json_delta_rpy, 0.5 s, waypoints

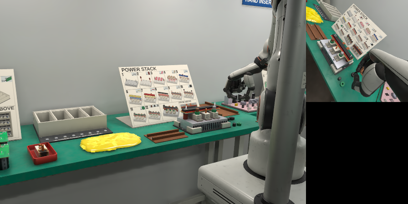R 517 -319 118, 1 1 -100, 90 44 2, 0, tips 24 51 155, 25 82 157, 9 62 96, -14 59 85, -30 57 77. Base. Camera -399 670 398, 85 -48 -22, -49 -87 2

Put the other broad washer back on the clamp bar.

{"arm": {"position": {"x": 52.6, "y": 83.4, "z": 1.8}, "rotation": {"roll": 0.4, "pitch": 0.3, "yaw": 7.9}, "thumb": {"thumb_x": 0.9, "thumb_y": 2.2, "thumb_z": -1.0}, "index": {"index_x": 1.0, "index_y": -2.9, "index_z": -0.8}, "middle": {"middle_x": 0.0, "middle_y": 0.8, "middle_z": -0.4}, "ring": {"ring_x": 0.1, "ring_y": 0.7, "ring_z": 0.3}, "little": {"little_x": 0.0, "little_y": 0.0, "little_z": -1.0}}, "base": {"forward": -0.1, "left": 0.2, "turn_left": 0.0}}
